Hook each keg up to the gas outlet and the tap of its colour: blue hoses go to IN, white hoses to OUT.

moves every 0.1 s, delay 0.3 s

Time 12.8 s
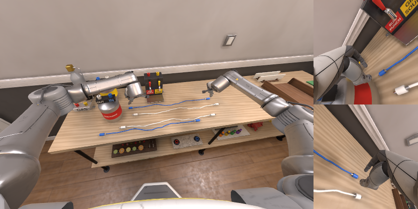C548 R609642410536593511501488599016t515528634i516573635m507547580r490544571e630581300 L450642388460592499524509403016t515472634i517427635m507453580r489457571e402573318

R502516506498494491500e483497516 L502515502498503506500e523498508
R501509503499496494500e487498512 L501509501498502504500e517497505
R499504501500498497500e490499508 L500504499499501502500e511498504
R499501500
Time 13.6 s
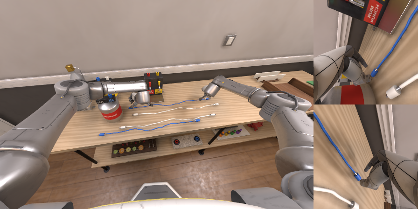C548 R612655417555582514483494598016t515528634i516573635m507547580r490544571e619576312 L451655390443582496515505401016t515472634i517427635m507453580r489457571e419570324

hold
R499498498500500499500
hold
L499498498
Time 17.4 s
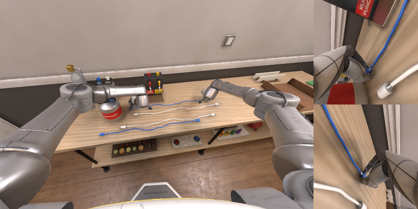C547 R614663419556582514484495599005t516532635i518560635m507547575r490544567e615576317 L449663390442582494516505401005t515469635i518441635m507453576r489457567e421575325

Rt505536484i505470484m500500497r500501497 Lt505462484i505529484m500500497r500499497
R497501500500500501500t506542481i507465480m500500497 L499501500501500499500t506457480i506534480m500500497
R494497499500500503500t506543480i507464479m500501498r499501498 L500497500501500498500t506457480i507535480m500500497r500499498
R487488498501500506500t506542480m500501498 L501488500502500495500t506457479i507535479m500499498
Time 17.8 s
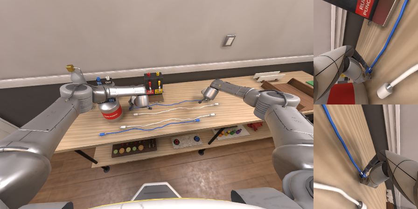C548 R614663419556582514484495599005t516532635i518560635m507547571r490544563e615576317 L449663390442582494516505401005t515468635i519441635m507453572r489456563e421575325

R480478497501501509500t506542480r499502499 L502478499503499491500t506459482i507533482m500499498r500498499
R472469495501502513500t505535485i506470484m500501499 L501471497504499487500t504467487i505526487m500499498r500499499
R465467494500503516500t503527490i504477490m500501498r500501499 L501468495504499484500t503475492i503518492m500499498r500499499
R461468495500503518500t503523492i503481492 L500468495503499483500t503473491i504521491
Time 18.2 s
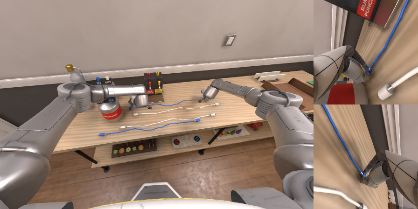C548 R612661417553584513484495599005t516533635i517560635m507548568r489545561e616575314 L449661389445584495516505401005t516467635i518440635m507452569r489455561e418573323

R461469497500503519500t504527490i504476489m500500499 L499470495503499482500t504470488i505525488
R460470498499502519500t504531488i505472487m500500501 L498470495504499481500t504466486i506529485m500500501
R460470498499502519500t505534486i507468484 L497470493504499481500t505463484i507532483
R460469497500503519500t505538483i507465481r500500501 L497471491503499481500t505460482i507536480r500500501
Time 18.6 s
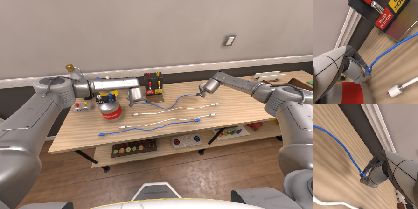C548 R597649416533593512489491599006t516533635i517561636m507549566r489547560e621569313 L451649389465594500519507402006t516467635i517439635m507451567r489453559e406565321

R461470497500503519500t506541480i508462477 L496471491503499481500t506458480i508537478e468498479
R460471497500503519500t505541481 L495471491504499481500t506458480e468498477
R460472498500503519500t506541481 L494472489504499481500t505458480
R460472498500502519500t504534485i506468483r500500499 L494472489504499482500t506458480
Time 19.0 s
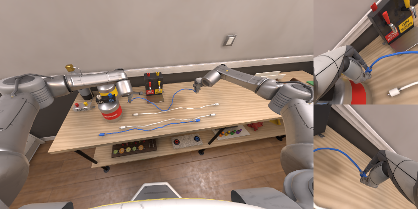C548 R579636415506599511496489599005t516534634i517561636m507549567r489547560e622565313 L452636386492600505522507403005t516467635i517440635m507451567r489453560e390559313

R461472498500502519500t503527490i504476489m500500499 L494473488504499482500t506458480
R461472497500503520500t503523492i504480491 L494474488503499481500t506458480
R460472497500503520500t502520493i502481492 L493474488503499481500t505458480
R460473497500503519500t503520494m500500501 L493473488504500481500t505458480
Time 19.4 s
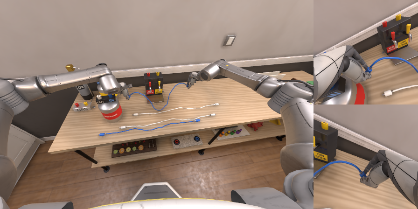C548 R561624415479597511503490599005t516534635i518561635m507549567r489547560e622565314 L451624383519597512525507404005t516466635i518440635m507451568r489453560e377557303

R460473498500503519500t503520494i496480492 L494474487504500481500t505458480
R461473498500502519500i504481493r500500501 L494474487504499481500t505458480
R461473497500502519500 L495474488504499481500t505458480
R461473497501503519500 L496475488504499481500t505458480
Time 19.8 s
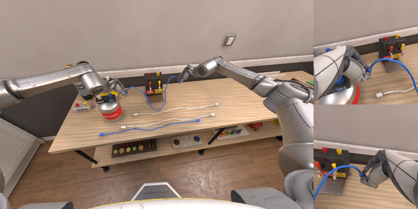C548 R542611414452587512511492599006t516533634i517561635m507549566r489547559e619567315 L449612378545588517528505404005t516466635i518440635m507451568r489453560e366555290

R462474497501503518500 L496476489504499482500t505458480
R467478497500503516500 L497479491503500484500t505458480
R473482497500502513500 L498482492502500487500t505461482i507535480
R483488498500501509500 L499488495502500492500t505460481
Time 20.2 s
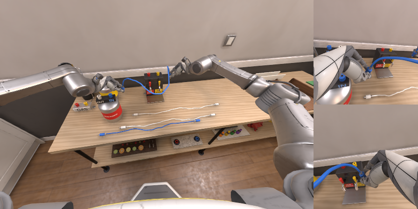C548 R524599414430570514516496599006t516534635i521561636m507549567r489547560e615570318 L448600373567571524531503405005t516466635i518440635m507451568r489453560e359554279

R491493499500501505500 L501494497501500496500t504467486i506530485m500500499r500500499
L502497498500500498500t502475491i504522490
R500498498t505521493i500480491m500499500 Lt502479493i503518492
Rt506521493 Lt502479493
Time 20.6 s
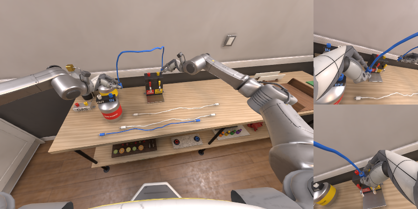C548 R512591413419556516519500598006t516534635i521561636m507549567r489547560e611573320 L447592371579556526532500405005t516466635i518439635m507451568r489453560e356553272

Rt506521493 Lt502479493
Rt506521493i502481492 Lt501479493m500500501
Rt506521493 Lt501479494
R501499498t506521493 Lt501479494r500500501
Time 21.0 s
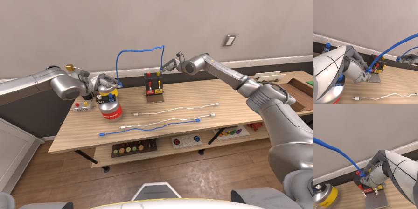C548 R511590413418555517520500598005t516533635i519561636m507549567r489547560e610573320 L447591371580554526532500405006t516467635i517439635m507451567r489453559e355553271

Rt506521493 L503500499t501478493
R501498497t506521493 Lt501478493
Rt506521493 Lt501478493
Rt506521493 Lt501478493
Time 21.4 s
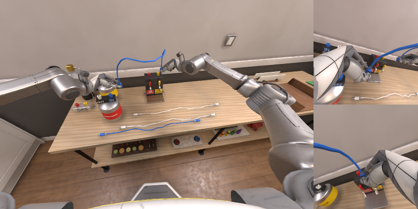C548 R511590413418555517520500598005t516534635i517561636m507548567r489547560e611573320 L447591371580554526532500405006t516467635i517439635m507451568r489453560e355553271

Rt506521493 Lt501478493
Rt506521493 Lt501478493
Rt506521493 Lt501478493
Rt506521493 Lt501478493 B500501500
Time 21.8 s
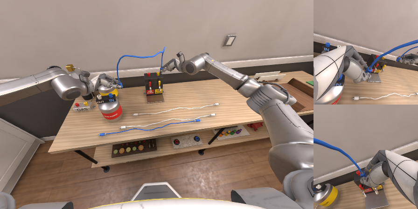C548 R511590413418555517520500598005t516534635i517561636m507548567r489547560e611573320 L448591371580554526532500405006t516467635i517439635m507451568r489453560e355554272

Rt506521493 Lt501478493 B501506501
R500499499t506521493 Lt501478493 B504516503
Rt506520493 Lt501478493 B507527506
Rt506520493 Lt501478493 B509538508
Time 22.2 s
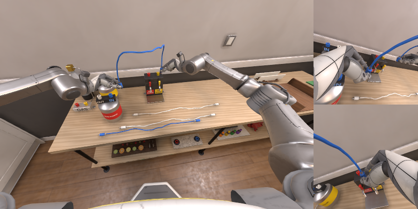C548 R511590413418555517520500598005t516534635i517561636m507548567r489547560e611573320 L448591371580555526532500405006t516467635i517439635m507451568r489453560e355554272

Rt506521493 L494501499t501478493 B510547510
Rt506521493 Lt501478493 B511554511
Rt506521493 Lt501478493 B513559513
Rt506521493 Lt501478493 B514562514
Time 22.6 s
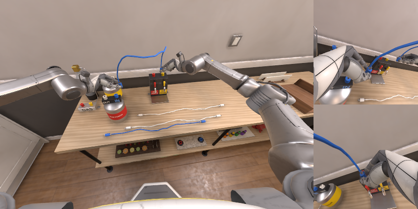C548 R510590413418554516520500598005t516533634i517561636m507548567r489547560e609573321 L447591371579555526532500405006t516467635i517439635m507451568r489453560e354554272

Rt506521494 Lt501478493 B514564514
Rt505521494 Lt501478493 B514564513
Rt505521494 Lt501478493 B514563513
Rt505521493 Lt501478493 B513559513
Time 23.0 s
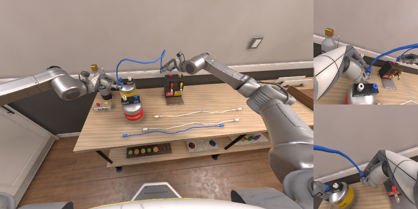C548 R511590413418555517520500598005t516533634i517561636m507548567r489547560e610573320 L448591371580555526532500405006t516467635i517439635m507451568r489453560e355554272

Rt505521493 Lt500478493 B511553512
Rt505521493 Lt500478493 B509545510
Rt505521493 Lt500478493 B508536507
Rt505521493 Lt500478493 B506526505
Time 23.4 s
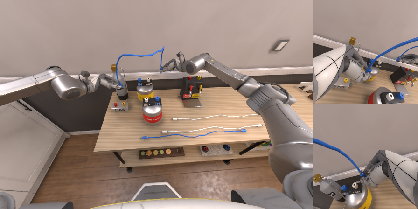C548 R511590413418555517520500598005t516533635i517561636m507548567r489547560e611573320 L448592370580554526532500405006t516467635i517439635m507451568r489453560e356554271

Rt505520493 Lt500478493 B504515503
Rt505520493 Lt500478493
Rt505520493 Lt500478493
Rt505521494 Lt500478493
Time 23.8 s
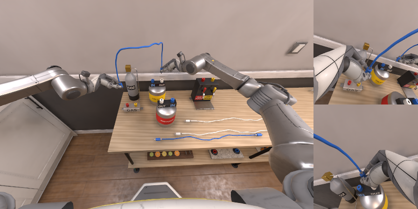C548 R512590413418555517520500598005t516533635i517561636m507548567r489547560e612573320 L449591370580554526531500405006t516467635i517439635m507451568r489453560e357554272

Rt505521494 Lt500478493
Rt505520494 Lt500478493
Rt505521493 Lt500478493
Rt505521493 Lt500478493
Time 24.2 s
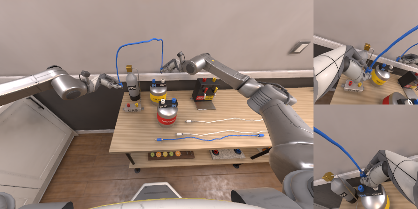C548 R511590413418554517520500598005t516533634i517561636m507548567r489547560e610573320 L448591370580555526531500405006t516467635i517439635m507451568r489453560e355554272

Rt505521493 Lt500478493
Rt505520494 Lt500478493
Rt505520494 Lt500478493
Rt505520494 Lt500478493
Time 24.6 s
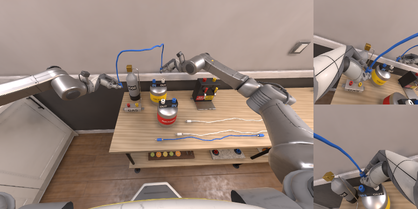C548 R511590413418555517520500598005t516533635i517561636m507548567r489547560e611573320 L448592370580554526532500405006t516467635i517439635m507451568r489453560e356554272

Rt505521494 Lt500478493
Rt505521493 Lt500478493
Rt505521493 Lt500478493
Lt500478493
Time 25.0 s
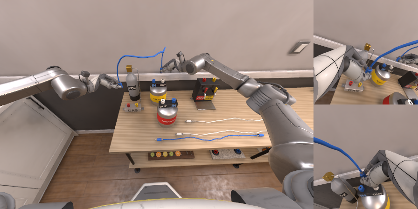C548 R511590413418555517520500598005t516533635i517561636m507548567r489547560e611573320 L448591370580554526532500405006t516467635i517439635m507451568r489453560e355554272

Lt500478493
Lt500478493
Lt499478493
Lt499478493
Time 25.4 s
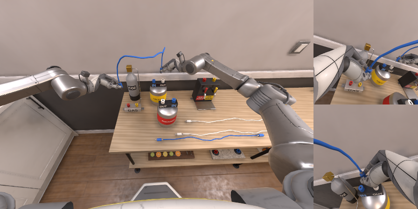C548 R511590413418555517520500598005t516533635i517561636m507548567r489547560e611573320 L448591370580554526532500405006t516467635i517439635m507451568r489453560e355554272

Lt499478493
Lt499478493
Lt499478493
L501502497t499478493
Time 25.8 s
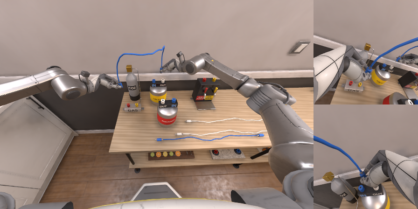C548 R511590413418555517520500598005t516533635i517561636m507548567r489547560e611573320 L448591370580554526532500405006t516467635i517439635m507451568r489453560e355554272

R501500499 L501506495t499478493
R502501499 L500514493t499478493
R502503499 L500522493t499478493
R502504499 L499532496t499478493
R501506499 L498540500t499478493
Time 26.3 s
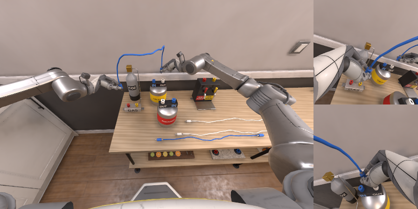C548 R511590413418555517520500598005t516533635i517561636m507548567r489547560e611573320 L448594369580555526532500405006t516467635i517439635m507451568r489453560e355554271

R501508499 L497544506t499478493
R501509499 L496545513t500474491i504523491
R501509500 L496544519t500470489i505526488
R501509500 L497542522t501467486i505530485
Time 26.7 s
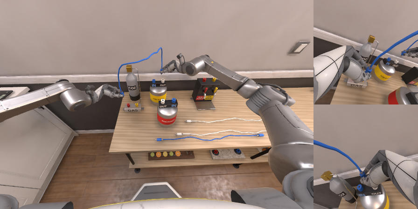C548 R512593413418555517520500598005t516533635i517561636m507548567r489547560e611574320 L447609369580554526531500405006t516467635i517439635m507451568r489453560e355563271

R500508499 L498539525t502463484i505533482
R500507499 L500534525t503460481i507536479
R500505499 L502527522t503458480i507538477
R500503498 L503519517t503459480
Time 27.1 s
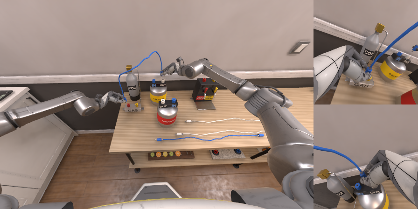C548 R512597414418555517520500598005t516533635i517561636m507548567r489547560e610576319 L445628378580554526531500405005t516467635i518439635m507451568r489453560e360572276

R500501498 L503510511t503459480
R500500498 L502505505t503459480
Lt501466486i506531484m500500499r500500499
Lt500474490i504524489
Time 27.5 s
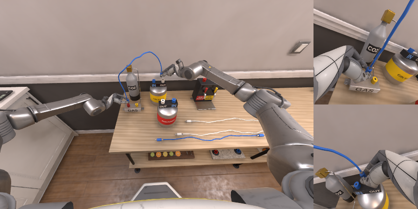C548 R511600414418555517520500598005t516533635i517561636m507548567r489547560e610578319 L446640387580554526531500405005t516466635i518439635m507451568r489453560e367575287

Lt499480493i503519492
Lt499479493
Lt499479493
Lt499478493m500500501
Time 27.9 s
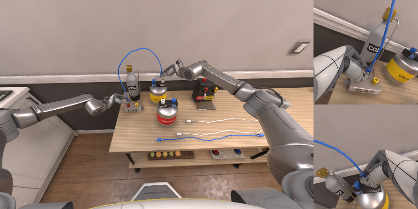C548 R511600414418555517520500598005t516533635i517561636m507548567r489547560e610578319 L446641388580554526531500405005t516467635i518439635m507451567r489453560e369575289

Lt499478493
Rt504520494i504480492 Lt499478493r500500501
Lt499478493
Lt499478493
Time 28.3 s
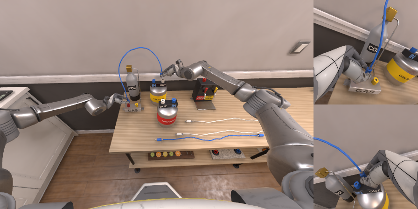C548 R511600414418555517520500598005t516533635i517561636m507548567r489547560e610578319 L446641388580555526531500405006t516467635i517439635m507451567r489453559e368575288

Lt499478493
Rt505520494i500479491 Lt499478493
Lt499478493
Rt505520494 Lt499478493
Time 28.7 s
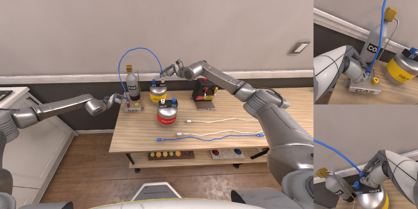C548 R511600414418555517520500598005t516534635i521561636m507548567r489547560e610578319 L446641388580555526531500405006t516467635i517439635m507451568r489453560e368575288

Rt506520493i497479490 Lt498478493
Rt506520493 Lt498478493
Rt507520494i496479490 Lt498478493
Rt508521493 Lt498478493
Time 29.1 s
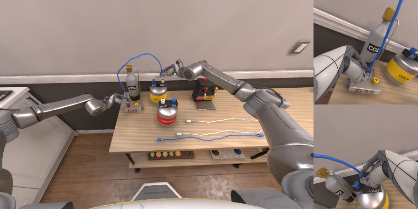C548 R511600414418555517520500598005t516534635i525560636m507548567r489547560e610578319 L446641388580555526531500405006t516467635i517439635m507451568r489453560e368575288

Rt508521494 Lt498478493
Rt509522493i501482492 Lt498478493
Rt509522493 Lt498478493
Rt509522493i503483493 Lt498478493
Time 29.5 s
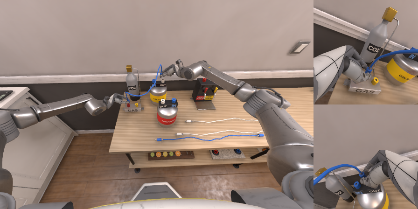C548 R511600414418555517520500598006t516532635i519560635m507548567r489547560e610578319 L446641388580555526531500405006t516467635i517439635m507451568r489453560e368575288

Rt509522493 Lt498478493
Rt509522493i503482493 Lt498478493
Rt509522493 Lt498478493
Rt509521493i502481492 Lt498478493
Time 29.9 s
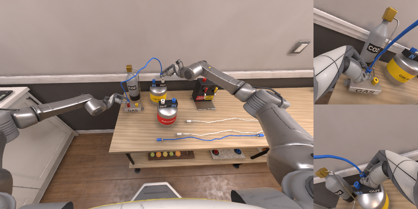C548 R511600414418555517520500598006t516533635i518561635m507548567r489547560e610578319 L446641388580555526531500405006t516467635i517439635m507451568r489453560e368575288

Rt509521493 Lt498478493
Rt509521493 Lt498478493
Rt509521494 Lt498478493
Rt509521494 Lt498478493
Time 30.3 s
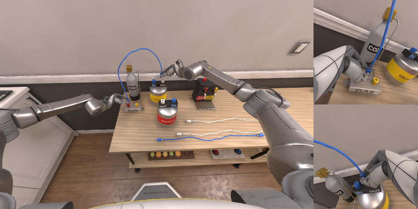C548 R511600414418555517520500598005t516533635i517561636m507548567r489547560e610578319 L446641388580555526531500405006t516467635i517439635m507451568r489453560e368575288

Rt509521494 Lt498478493
Rt509521493 Lt498478493
Rt509521493 Lt498478493
Rt509521493 Lt498478493
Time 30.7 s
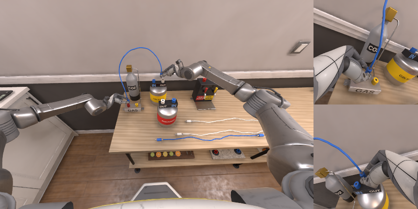C548 R511600414418555517520500598006t516533635i517561636m507548567r489547560e610578319 L446641388580555526531500405006t516467635i517439635m507451568r489453560e368575288

R499500499t509521493 L503499499t498478493
R494500499t509521493 L508499499500501501500t498478493
R488500499501501500500t509521493 L514499499500501502500t498478493
R481501499t509520493 L521499500500500503500t498478493
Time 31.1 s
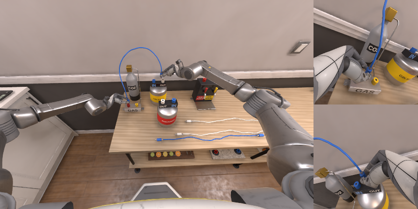C548 R511600414418555517520500598005t516533635i517561636m507548567r489547560e610578319 L446641388580555526532500405006t516467635i517439635m507451568r489453560e368575288

R477501499501500500500t509520493 L524501501t498478493
R477501499t509521493 L523501501500499502500t498478493
R482502499t508521494 L519501500t497478493
R489503498t508520494 L513503499t497478493
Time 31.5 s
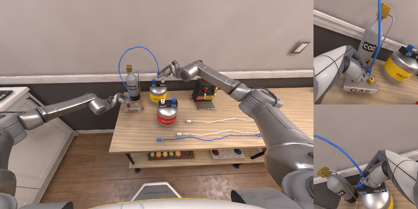C548 R505601414418554518521500598005t516533634i517561636m507548567r489547560e606579321 L453641389578557525531500405006t516467635i517439635m507451568r489453560e370580289

R495503498t508520494 L507503499t497478493
R498502498t508521493 L504502499t497478493
R500501499t508521493 Lt497478493
Rt508521494 Lt497478493
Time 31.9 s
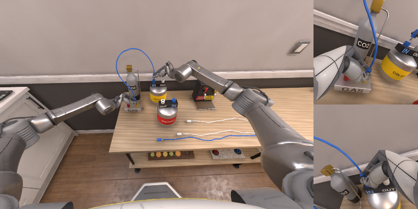C548 R498602414418554518521499598006t516533635i517561636m507548567r489547560e601580323 L459643389577558526531501405006t516467635i517439635m507451568r489453560e374589289

Rt508521494 L500499498t497478493
Rt508521494 Lt497478493
Rt508521493 Lt497478493
Rt508521493 L501499499t497478493
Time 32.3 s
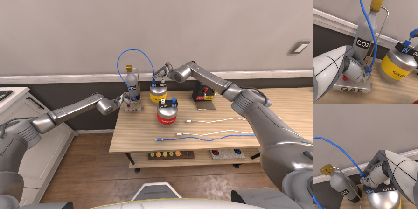C548 R498603414418554518520499598005t516533635i517561636m507548567r489547560e600581323 L460643390577558526531501405006t516467635i517439635m507451568r489453560e375590289

Rt508521493 Lt497478493
Rt508520494 Lt497478493
Rt508520494 Lt497478493
Rt508520494 Lt497478493
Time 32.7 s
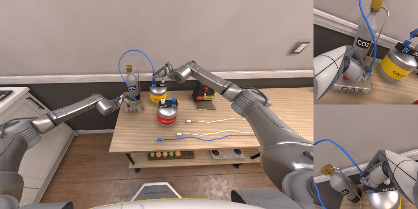C548 R498603414418554518521499598005t516533635i517561636m507548567r489547560e600581323 L460643390577558526531501405006t516467635i517439635m507451568r489453560e375590289

R500499497501500500500t508520494 L501499498501500501500t497478493
R500500497502500499500t508520494 L501500498501500502500t497478493
R500502497502500499500t508520494 L501503498501500502500t497478493
R500504497t508520494 L501504498t497478493
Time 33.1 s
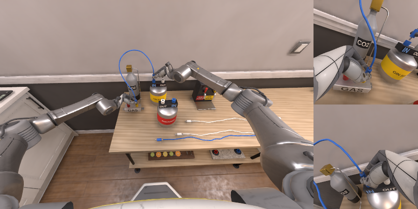C548 R498603414418554518521499598005t516533635i517561636m507548567r489547560e600581323 L460643390577558526531501405006t516467635i517439635m507451568r489453560e375590289

R500505498t508520494 L501504498t497478493
R500504499t508521494i504480492 L501503499t497478493
R500504499500500500500t509525491i505476489 L500503499t497478493i504520492
Rt508529489i505472486 Lt497473491i504524489
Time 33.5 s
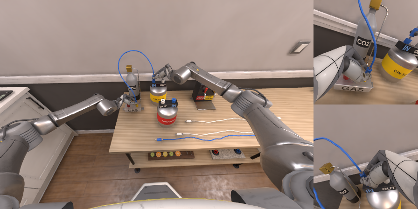C548 R498605414419555519520497598005t516533635i517561636m507548567r489547560e600582323 L460645389576559527531503405006t516467635i517439635m507451568r489453560e376592288

Rt509533486i505468483 Lt498469489i503527487
R500503499t509537484i507466481 Lt499465486i501529485
Rt510540481i509462477 L501501500t500461483i503534481
Rt510540481 Lt502458480i506537477
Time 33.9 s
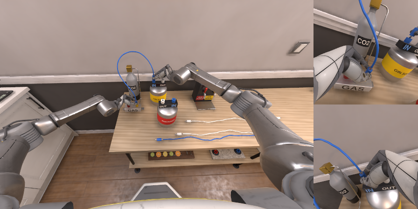C548 R498605414418554519520496598005t516534635i517561635m507548567r489547560e600583323 L460646390576559527531503405006t516467635i521440636m507451568r489453560e376592289

Rt510540481 Lt501458480
Rt510540481i509462478 Lt502458480
Rt510540481 Lt501459480
R501504499t510540481 Lt501459480
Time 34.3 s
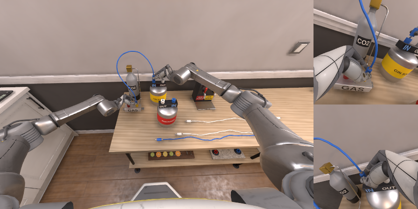C548 R498605414418554519520496598004t516534634i517561635m507548567r489547560e600583323 L460645390576559527531503405005t516467635i518440635m507451568r489453560e376592289

R501505499t510540481 L500503499t501459480
R500508499t510540481 L500505499t501459480
R500511499t510540481 L500508499t501459481
R500514500t510539481 L500510500t501459481
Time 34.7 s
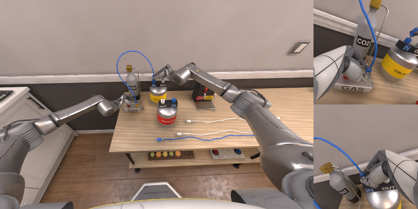C548 R498605414418554519520496598004t516534634i517561635m507548567r489547560e600583323 L460645390576559527531503405005t516466634i518440635m507451568r489453560e376592289

R500514501 L501511501t501459481
R500517501 L500512501t501459481
R499520502t505540481i508462478 L500515502t501459481
R499522503t505540481 L500516502t505458480i507537478
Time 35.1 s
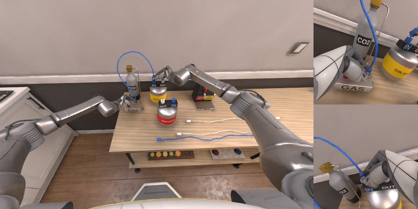C547 R497607415418554519520496598004t516535634i517561635m507548567r489547560e599584324 L460647391576559527531503405005t516467634i518440635m507451568r489453560e376593290

R499523503t505540481 L500517502t505458480
R499520503t505539481 Lt505458480
Rt505539481 L501513502t505458480
Rt505539481 Lt505458480i507537478
